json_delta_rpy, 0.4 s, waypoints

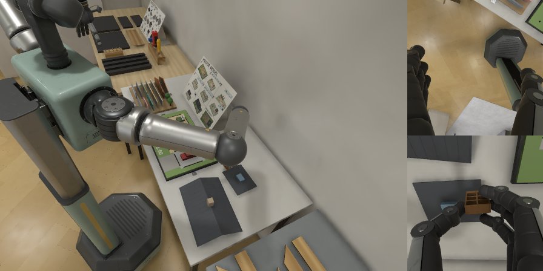R 468 -434 75, -1 -3 -100, 35 94 -3, 29, tips 0 -20 144, 23 14 145, 0 26 147, -23 13 145. L 363 425 426, 0 0 -100, 0 -100 0, 126, tips 0 76 145, 23 -74 147, 0 -74 147, -23 -74 147. Base. Camera -158 -743 995, 54 41 -73, 66 -75 7

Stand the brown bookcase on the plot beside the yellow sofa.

{"right": {"position": {"x": 10.9, "y": 139.9, "z": 4.3}, "rotation": {"roll": 0.9, "pitch": -0.3, "yaw": -0.5}, "grip": 0.11, "thumb": {"thumb_x": 0.0, "thumb_y": 9.0, "thumb_z": -2.7}, "index": {"index_x": 0.0, "index_y": 0.6, "index_z": 0.1}, "middle": {"middle_x": 0.0, "middle_y": -15.7, "middle_z": -4.1}, "ring": {"ring_x": 0.0, "ring_y": 0.6, "ring_z": 0.1}}, "left": {"position": {"x": 0.3, "y": 0.6, "z": -0.3}}, "base": {"forward": 0.1, "left": 0.0, "turn_left": 0.0}}
